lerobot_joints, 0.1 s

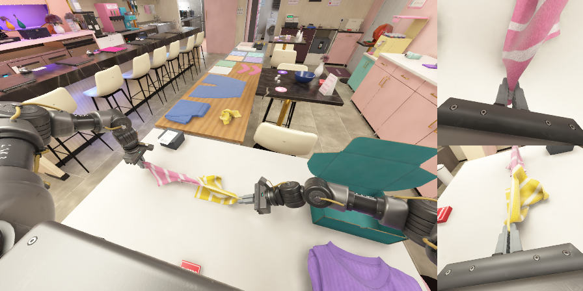R joints 63 33 -100 105 -23 2 -126, 423 1 61, -6 82 -57, 100 7 0, 3. L joints 92 60 -122 84 -60 4 28, 482 534 52, 0 0 -100, -100 -7 0, 9. Torso joints 756. Base. Head 15 45. Camera 129 21 675, 68 18 -71, 26 -97 0
{"right_j1.pos": 63.3, "right_j2.pos": 32.9, "right_j3.pos": -99.7, "right_j4.pos": 104.8, "right_j5.pos": -23.4, "right_j6.pos": 2.1, "right_j7.pos": -126.4, "right_grip.pos": 3, "left_j1.pos": 91.9, "left_j2.pos": 60.3, "left_j3.pos": -121.9, "left_j4.pos": 83.8, "left_j5.pos": -60.0, "left_j6.pos": 4.0, "left_j7.pos": 28.1, "left_grip.pos": 9, "t1.pos": 756.2, "forward.pos": 0.0, "left.pos": 0.0, "turn_left.pos": 0.0, "pan.pos": 15.1, "tilt.pos": 45.0}

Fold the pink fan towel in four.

{"right_j1.pos": 63.3, "right_j2.pos": 33.0, "right_j3.pos": -99.7, "right_j4.pos": 104.9, "right_j5.pos": -23.4, "right_j6.pos": 2.2, "right_j7.pos": -126.5, "right_grip.pos": 0, "left_j1.pos": 91.8, "left_j2.pos": 60.6, "left_j3.pos": -122.1, "left_j4.pos": 81.9, "left_j5.pos": -59.9, "left_j6.pos": 4.9, "left_j7.pos": 26.3, "left_grip.pos": 6, "t1.pos": 756.2, "forward.pos": -0.2, "left.pos": 0.0, "turn_left.pos": 0.0, "pan.pos": 15.1, "tilt.pos": 45.0}
